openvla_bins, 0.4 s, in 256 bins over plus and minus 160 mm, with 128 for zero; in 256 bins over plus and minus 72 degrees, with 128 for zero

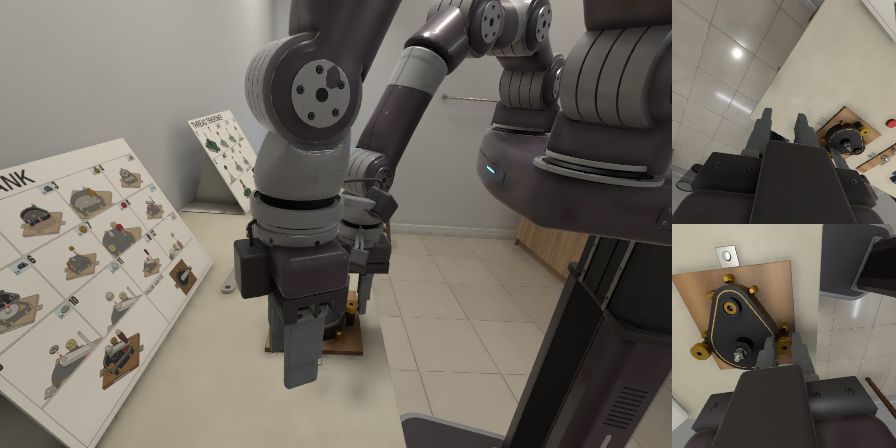R 26 134 564, -7 92 39, 99 3 12, 23. L -40 118 307, -8 92 38, -43 -37 82, 34. Base. Camera 387, 7 -92 -38

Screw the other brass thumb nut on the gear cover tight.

128 128 128 128 128 128 93 128 128 128 128 128 128 94 128 128 128
